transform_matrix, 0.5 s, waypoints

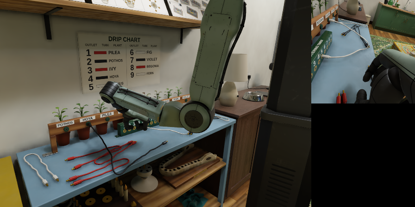R 475 -77 880, 28 -18 -94, -55 -83 -1, 10, tips 22 35 129, 23 77 130, 8 52 89, -14 48 80. Base. Camera -109 573 1263, 56 -78 -28, -81 -59 1
matrix: 0.783 -0.554 0.281 0.475 -0.525 -0.832 -0.178 -0.077 0.333 -0.008 -0.943 0.880; gripper: 0.010; thumb: 0.022 0.035 0.129; index: 0.023 0.077 0.130; middle: 0.008 0.052 0.089; ring: -0.014 0.048 0.080
base: 0.000 0.000 0.000

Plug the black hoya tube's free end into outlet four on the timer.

matrix: 0.590 -0.763 0.262 0.353 -0.700 -0.646 -0.305 -0.154 0.402 -0.003 -0.916 0.841; thumb: 0.023 0.035 0.129; index: 0.024 0.077 0.130
